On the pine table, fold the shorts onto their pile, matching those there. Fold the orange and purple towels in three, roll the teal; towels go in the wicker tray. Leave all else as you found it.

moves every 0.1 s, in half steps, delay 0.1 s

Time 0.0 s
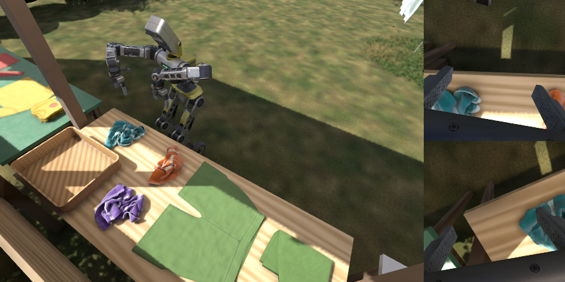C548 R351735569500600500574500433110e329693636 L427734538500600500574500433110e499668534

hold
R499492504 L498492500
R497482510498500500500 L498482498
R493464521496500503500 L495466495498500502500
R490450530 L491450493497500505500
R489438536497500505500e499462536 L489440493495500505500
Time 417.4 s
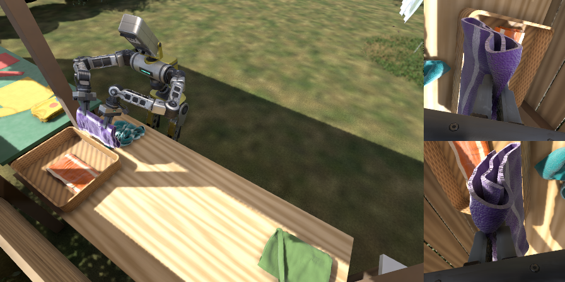C548 R329715477497576435541560569007e297691574 L364714454462580454458441431008e453694478

R445492439474500516500 L445492441474500516500
R445492439474500516500 L445492441474500518500
R447490441474500516500 L447492441474500516500
R450492444476500513500 L450494442476500515500
R455492450478500513500 L453494450478500515500
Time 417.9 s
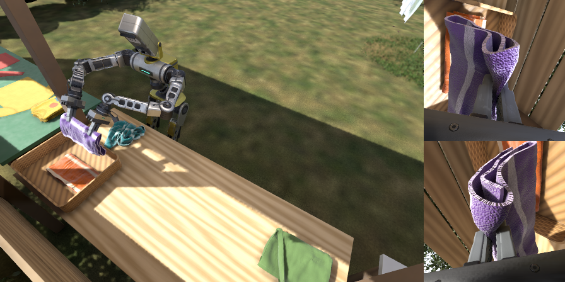C548 R314712461487558420531579553007e299696572 L350712438452562438468421447008e445697479

R464494461481500511500 L464494461482500513500
R478496471487500508500 L476496473487500508500
R488498486 L488498486493500505500
hold
R500498500498500500500
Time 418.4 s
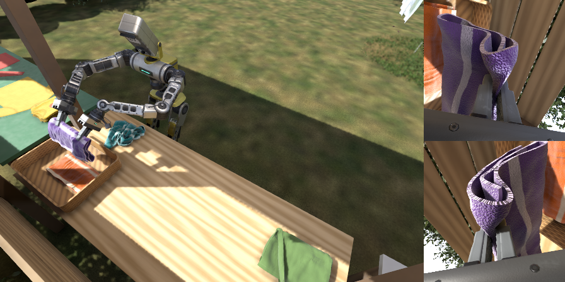C548 R307712453484548414526586544007e300698570 L343712430448550431474414457008e441699480

hold
L500500500
R500508500e498502502 L500508500e502504500
R500522502e498516502 L500522500e502520500
R500536500e498534502 L500536500e502534500
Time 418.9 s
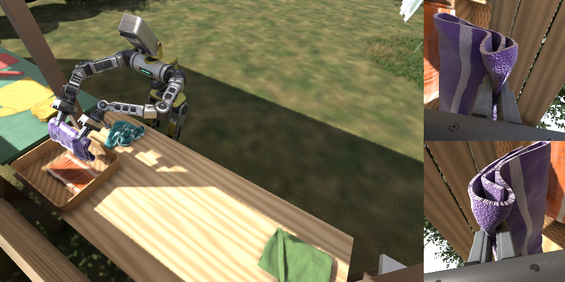C548 R307712453484548414526586543007e300698570 L343712430448550431474414457008e441699480

R498550500e500546500 L500550500e502546500
R500548500e500546500 L500548500e502546500
R500544500e500544500 L500544500e500544500
R500538500e500540500 L500536500e500540500
R500538500e500538500 L500536500e500538500
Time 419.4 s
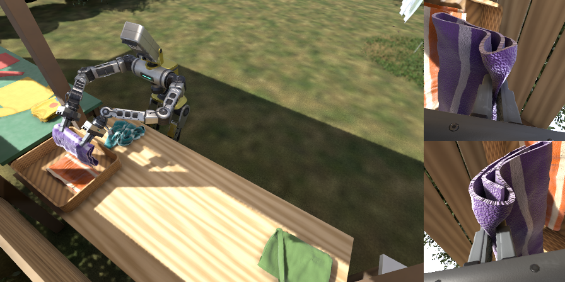C548 R307724453484548414526586543007e300709570 L343724430448550431474414457008e441710480

R500534500e500538500 L500536500e500536500
R500534500e500536500 L500536500e500536500
R500530500e500532500 L500528500e500532500
R500518500e500524500 L500516500e498524498
hold
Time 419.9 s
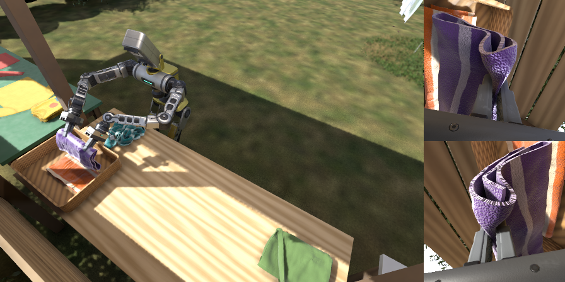C548 R307734453484548414526586543007e300719570 L343734430448550431474414457008e441721480

hold
hold
hold
hold
R495500493496502503500 L495500491496502503500
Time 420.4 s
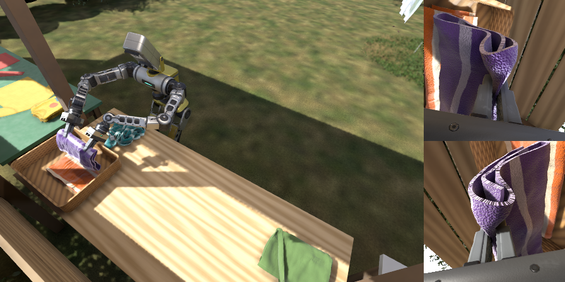C548 R307734453484548414526586543007e300719570 L343734430448550431474414457008e441721480

R487498482493502505500 L489498481492502503500
R481500468489500506500 L482500470489500506500
R476500461487500508500 L475502463487500508500
R472502455485500508500 L472504455485500510500
R471502453483500510500 L471502452483500510500
